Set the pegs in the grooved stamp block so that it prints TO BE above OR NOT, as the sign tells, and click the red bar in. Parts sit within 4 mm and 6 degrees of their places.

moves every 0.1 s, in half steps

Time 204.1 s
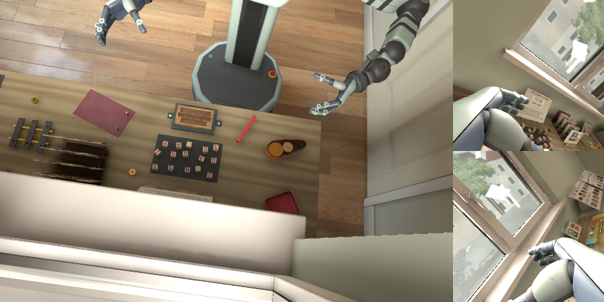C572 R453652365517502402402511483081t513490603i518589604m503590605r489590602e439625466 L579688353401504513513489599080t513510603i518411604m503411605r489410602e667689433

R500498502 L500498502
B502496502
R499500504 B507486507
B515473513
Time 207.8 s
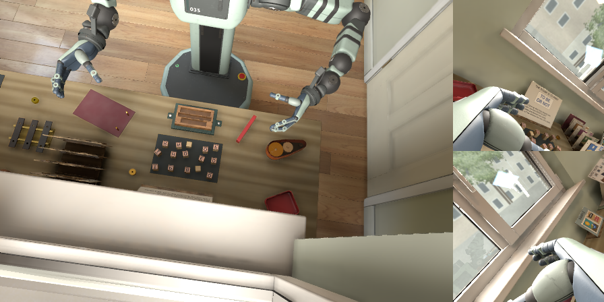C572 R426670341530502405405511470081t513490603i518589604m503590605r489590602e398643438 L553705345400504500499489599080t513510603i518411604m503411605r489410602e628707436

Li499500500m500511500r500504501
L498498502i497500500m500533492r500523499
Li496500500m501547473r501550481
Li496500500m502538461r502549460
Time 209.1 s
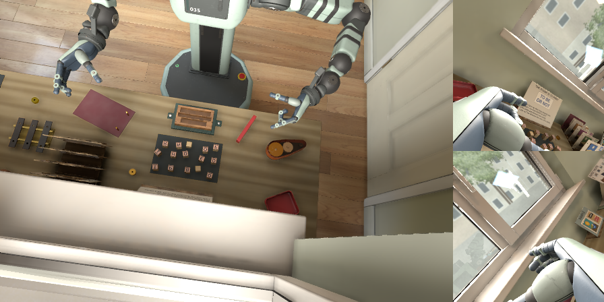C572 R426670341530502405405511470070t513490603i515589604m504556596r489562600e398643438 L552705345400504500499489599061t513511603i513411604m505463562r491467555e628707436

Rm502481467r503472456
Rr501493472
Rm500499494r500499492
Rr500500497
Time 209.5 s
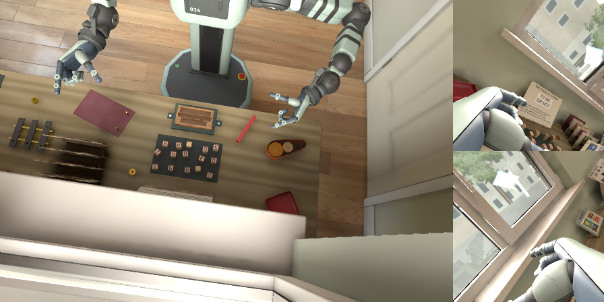C572 R426670341530502405405511470061t513489603i513589604m505537563r491533557e398643438 L552705345400504500499489599061t513511603i513411604m505463562r491467555e628707436

hold
L496502499502500492500
L489512494505498479500
L484520488508496463500
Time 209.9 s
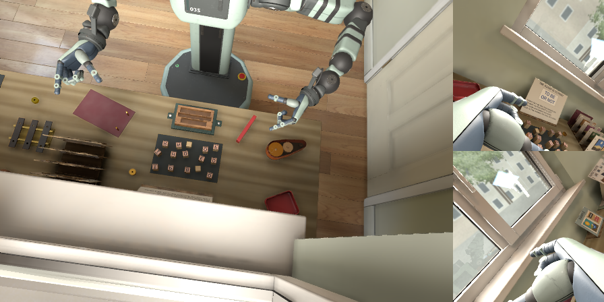C572 R426670341530502405405511470061t513489603i513589604m505536563r492534555e398643438 L552707344401511499498487599061t513511603i513411604m505463562r491467555e629704434

L483528484509494449500
L485530482506492436500
L492528482501492429500
L498520483495494427500e479416436
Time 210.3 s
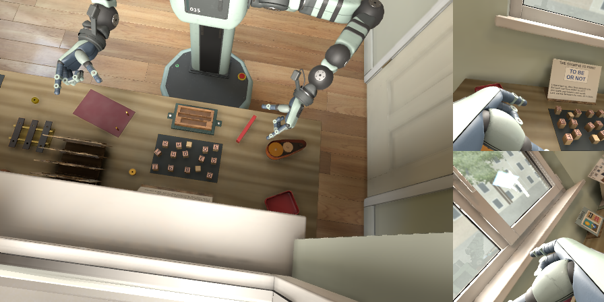C572 R426670341530502405405511470061t513489603i513589604m505536563r492534555e398643438 L550715339419558495485488598061t513511603i513411604m505463562r491467555e628689424

L503510484493494431500e474426439
L505502489490496443500
L504494491489498457500
L503494495493498474500
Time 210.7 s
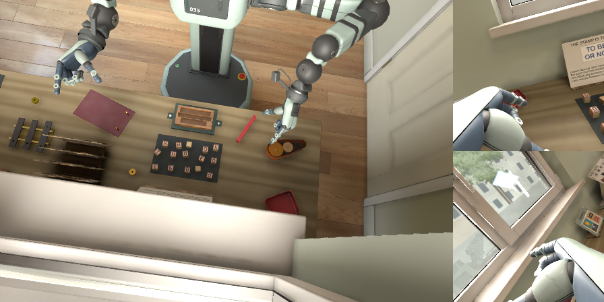C572 R426670341530502405405511470061t513489603i513589604m505536563r492534555e398643438 L551717337445582488480501598061t513511603i513411604m505463562r491467555e623676413

hold
hold
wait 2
L499498504
hold
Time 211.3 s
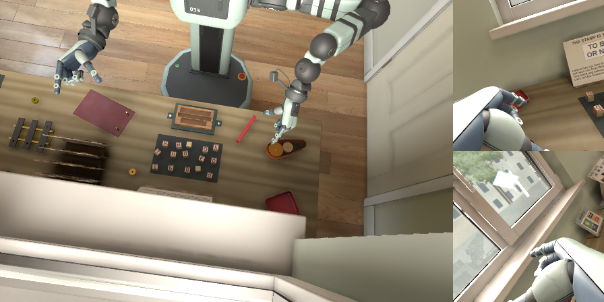C572 R426670341530502405405511470061t513489603i513589604m505536563r492534555e398643438 L552716336448585487480502598061t513511603i513411604m505463562r491467555e622675412

hold
hold
R498520508500498502500t500503501i500492501 L478504499t500497501i500508501
R499540512501494504500t500507501i500489501 L454510494t500493501i500511501
R495546511506486510500t500510501i500488501 L431518489498500498500t500490501i500512501
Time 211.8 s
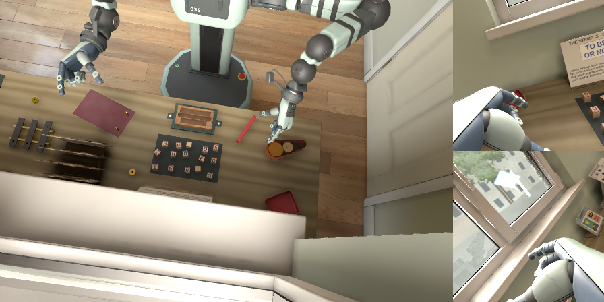C572 R426672342531503405405510469057t513491604i513584605m505536563r492534555e396645438 L549717336448585487480502598057t513509604i513416605m505463562r491467555e619672409

R496538509511476517500t500511500i500489500 L415520486t500489500i500511500e447466433
R496532509510472521500t500510500i500489500e418624556 L405522485t500490500i500511500
R497528512507470522500t500510500i500489500e436624549 L405524485t500490500i500511500
R498528510509470523500t500511500i500489500e457604546 L405524483t500489500i500511500
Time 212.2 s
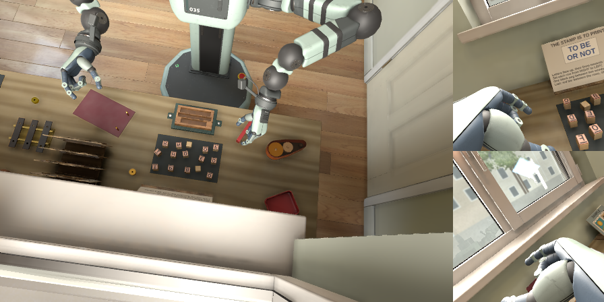C572 R426681343546513412411502454036t513504604i513569605m505536563r492534555e381667448 L531722333449585487480503598036t513496604i513431605m505463562r491467555e605664394

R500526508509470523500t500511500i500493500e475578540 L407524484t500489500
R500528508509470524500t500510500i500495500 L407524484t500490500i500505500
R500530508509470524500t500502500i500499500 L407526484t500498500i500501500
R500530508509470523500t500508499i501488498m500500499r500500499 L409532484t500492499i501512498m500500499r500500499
